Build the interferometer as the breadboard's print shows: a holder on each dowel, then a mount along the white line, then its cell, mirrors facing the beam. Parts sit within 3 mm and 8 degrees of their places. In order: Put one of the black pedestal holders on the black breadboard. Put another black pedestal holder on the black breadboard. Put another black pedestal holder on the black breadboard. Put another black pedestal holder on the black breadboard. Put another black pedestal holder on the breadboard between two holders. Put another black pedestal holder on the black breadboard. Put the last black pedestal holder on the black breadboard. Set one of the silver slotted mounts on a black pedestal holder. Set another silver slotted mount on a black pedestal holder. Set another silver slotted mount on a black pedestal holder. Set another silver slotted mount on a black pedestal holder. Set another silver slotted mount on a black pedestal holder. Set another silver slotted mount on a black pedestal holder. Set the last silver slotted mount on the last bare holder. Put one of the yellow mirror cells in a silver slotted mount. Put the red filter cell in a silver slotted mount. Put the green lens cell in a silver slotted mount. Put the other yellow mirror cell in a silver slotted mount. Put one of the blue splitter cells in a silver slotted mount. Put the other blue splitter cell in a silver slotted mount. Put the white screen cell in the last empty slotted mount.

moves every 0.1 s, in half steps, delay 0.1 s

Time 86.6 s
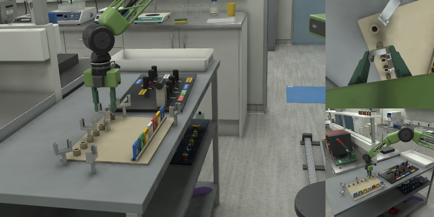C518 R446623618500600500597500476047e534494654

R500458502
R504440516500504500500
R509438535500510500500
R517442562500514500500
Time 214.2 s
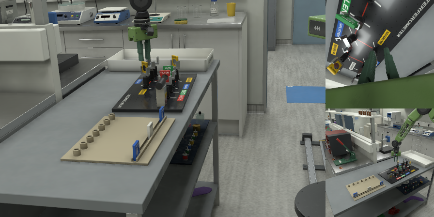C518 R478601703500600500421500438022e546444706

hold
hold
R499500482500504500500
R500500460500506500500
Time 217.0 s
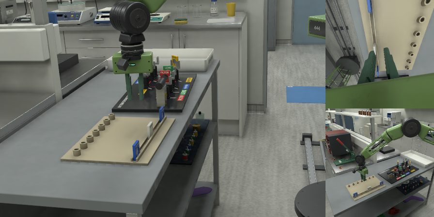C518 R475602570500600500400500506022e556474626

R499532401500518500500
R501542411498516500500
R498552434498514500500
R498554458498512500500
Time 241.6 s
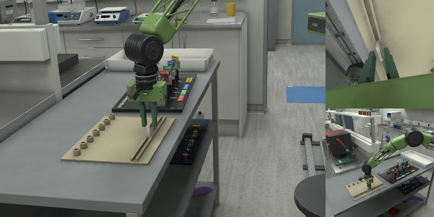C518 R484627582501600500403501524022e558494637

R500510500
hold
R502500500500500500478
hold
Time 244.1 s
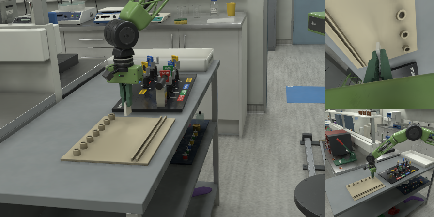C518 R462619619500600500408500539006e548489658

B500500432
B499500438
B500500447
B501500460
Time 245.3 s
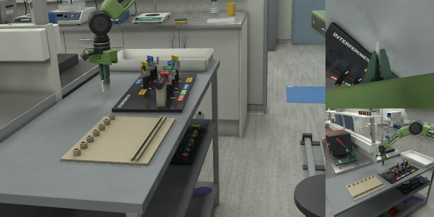C518 R439619687500600500421500562006e531489707

R508436511500518500500
R513428520500522500500
R522424539500526500500
R535428559500530498500
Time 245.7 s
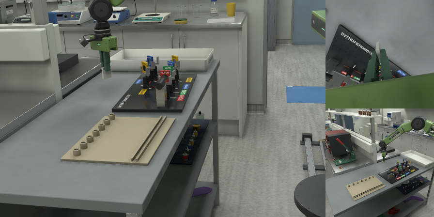C518 R441605690500600500431500573006e534479709

R544444576500532498500
R549464584500532498500
R554482591502530500500
R554494593502530500500
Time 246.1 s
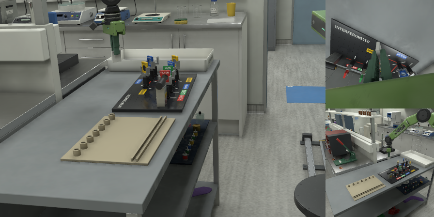C518 R451594707500600499451501587006e540462719

R554498593500532500500
R554500593500532498500
R554498593500530498500
R554500593500530500500
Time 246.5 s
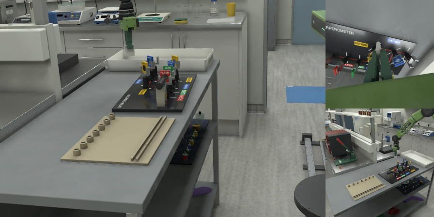C518 R463594728500600500473500596006e545451731

R554500593502532500500
R554502593502532498500
R550506592500530498500
R550510588500528500500
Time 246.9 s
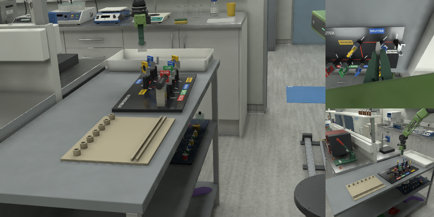C518 R475594748500600500496500600006e550444744

R543516574500526500500
R535520557502522500500
R522526537502516500500
R511524519500510500500
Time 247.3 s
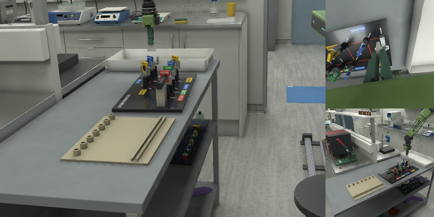C518 R484598763500600500515500599006e552441755

R505516507
hold
hold
hold
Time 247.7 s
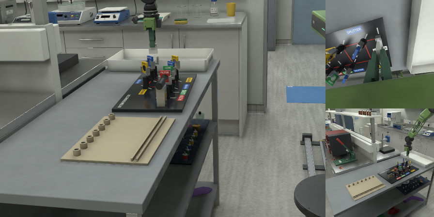C518 R485601764500600500518500598006e551443757

hold
R500500500
R500506500
R498516500500502498500
R498520500
R498516500
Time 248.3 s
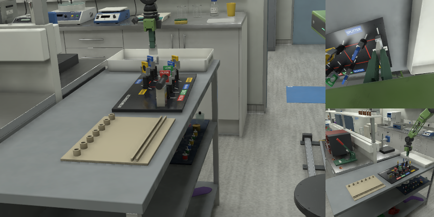C518 R485603764501600500518500598006e550444757

R500510500
R500510500
R500514500
R500516500
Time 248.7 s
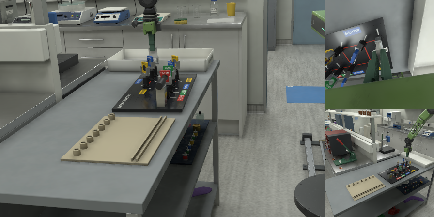C518 R485606764501600500518500598006e549447757

R500518500
R500520500
R500516500
R500510500
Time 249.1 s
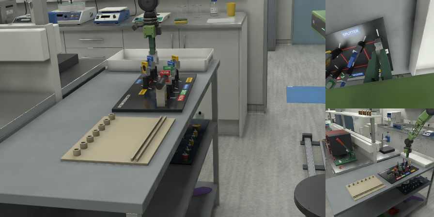C518 R485610764501600500518500598006e547449757

R500506500
hold
hold
R500502500500500500515
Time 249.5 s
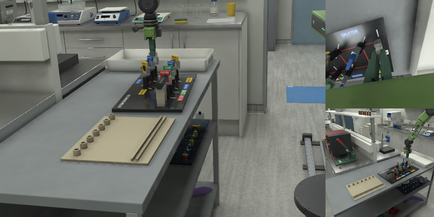C518 R485611764501600500518500598006e546450758

hold
hold
hold
hold
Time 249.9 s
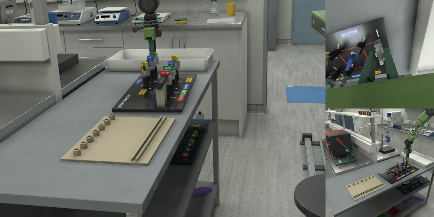C518 R485611764501600500518500598022e546451758

hold
R500480500
R500458500
R502438500
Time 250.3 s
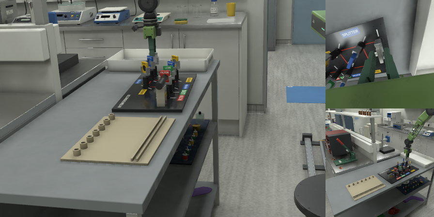C518 R485608764501600500518500598022e547449757

R502426500
R500414500
R500406500500500498540
R500416500500500498540
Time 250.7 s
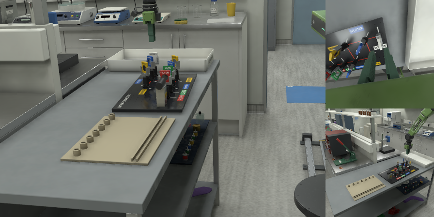C518 R485594764501600500518500598022e554439757

R498430500500500500540
R500448500500500500540
R500462500500500500540
R500482500500500500540
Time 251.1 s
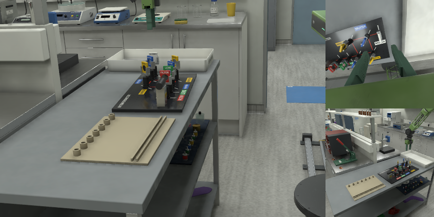C518 R485577764501600500518500598064e562429756

R500496500500500500532
hold
hold
hold
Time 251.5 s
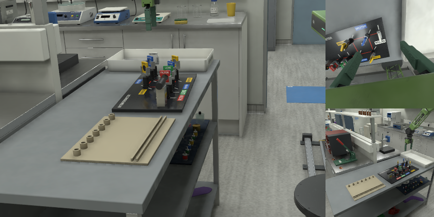C518 R485576764501600500518500598103e563428756

hold
hold
hold
hold
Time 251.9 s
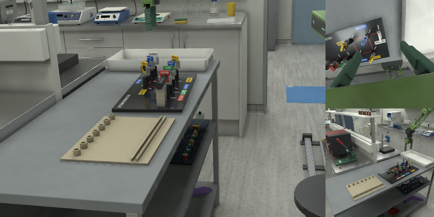C518 R485576764501600500518500598103e563428756

hold
hold
hold
hold
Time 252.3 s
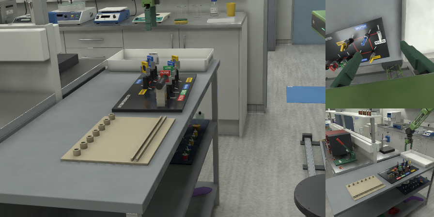C518 R485576764501600500518500598103e563428756

done
